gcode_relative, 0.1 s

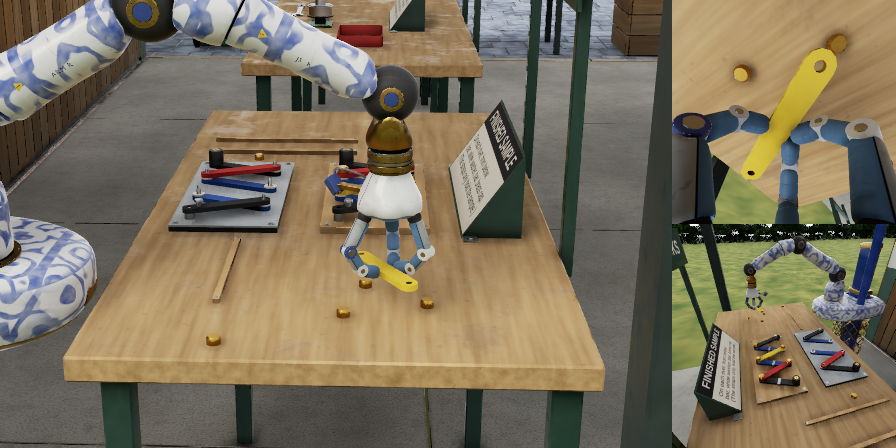R 652 -8 914, 1 -1 -100, 88 48 1, 18, tips 0 -24 132, 9 11 129, -7 11 129. Base. Camera 637 -1426 1491, -4 94 -34, 100 4 0

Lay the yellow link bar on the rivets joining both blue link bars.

G91 G1 X-12.1 Y19.7 Z3.1 A-0.1 B0.1 C3.3 S2.8
